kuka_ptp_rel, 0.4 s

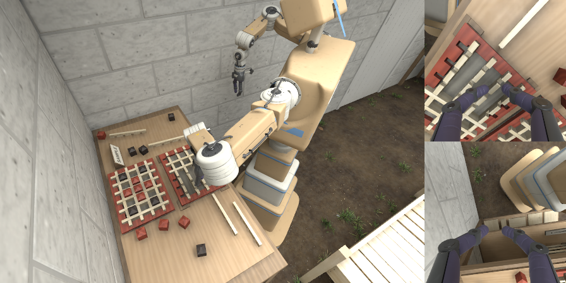R joints 104 14 -110 104 -71 9 40, 360 -136 980, 0 0 -100, -76 65 0, 20, tips 0 -19 146, 0 18 147. L joints 83 88 -108 130 -67 -19 55, 217 446 899, 7 1 -100, -30 96 -1, 20, tips 0 18 145, 0 -18 146. Torso joints 576. Base. Camera -111 870 1718, 37 -58 -73, -84 -55 1

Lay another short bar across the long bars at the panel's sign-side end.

R: PTP_REL {A1 -0.01, A2 0.01, A3 -0.02, A4 -0.07, A5 0.01, A6 0.03, A7 -0.07}
R: GRIP(20.9)
L: PTP_REL {A1 0.23, A2 14.55, A3 -4.28, A4 4.51, A5 5.43, A6 -1.94, A7 -28.37}
L: GRIP(19.3)
